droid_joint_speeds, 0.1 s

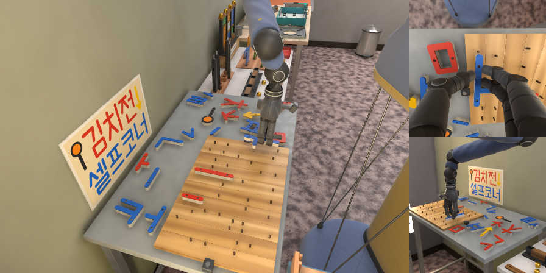R joints 82 40 -110 132 -72 -23 112, 486 -144 71, 3 5 -100, 38 92 6, 9, tips 0 -15 176, 15 16 178, -15 17 178. Torso joints 818. Base. Camera 685 655 724, 4 -78 -62, -100 0 -5

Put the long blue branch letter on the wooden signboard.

[-0.07, -0.07, -0.03, 0.03, 0.00, -0.08, -0.11, 1.00, 0.000, 0.000, 0.000, 0.000, 0.000, 0.000, 0.000, 0.000, 0.000, 0.001, 0.000, 0.000, 0.00]
